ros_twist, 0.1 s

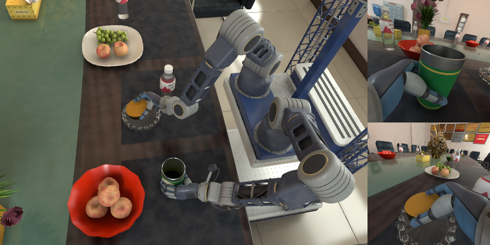R 712 -56 86, 71 1 -70, 12 -99 10, 73, tips 12 -4 105, 18 75 108, 2 88 105, -11 84 102. L 626 245 48, 35 -79 -50, -93 -38 -5, 72, tips 12 5 105, 18 -79 105, 3 -80 105, -10 -76 102. Camera 753 632 1012, -18 -53 -83, -98 19 9

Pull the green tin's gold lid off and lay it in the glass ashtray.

right_twist: {linear: {x: 0.013, y: -0.019, z: -0.030}, angular: {x: 0.00, y: 0.00, z: 0.00}}
right_gripper: {position: 0.057}
right_thumb: {thumb_x: 0.000, thumb_y: 0.000, thumb_z: 0.000}
right_index: {index_x: -0.012, index_y: 0.005, index_z: 0.000}
right_middle: {middle_x: 0.019, middle_y: -0.017, middle_z: 0.001}
right_ring: {ring_x: 0.000, ring_y: 0.000, ring_z: 0.000}
left_twist: {linear: {x: 0.000, y: 0.000, z: 0.000}, angular: {x: 0.00, y: 0.00, z: 0.00}}
left_gripper: {position: 0.057}
left_thumb: {thumb_x: 0.000, thumb_y: 0.000, thumb_z: 0.000}
left_index: {index_x: 0.000, index_y: 0.000, index_z: 0.000}
left_middle: {middle_x: 0.000, middle_y: 0.000, middle_z: 0.000}
left_ring: {ring_x: 0.000, ring_y: 0.000, ring_z: 0.000}
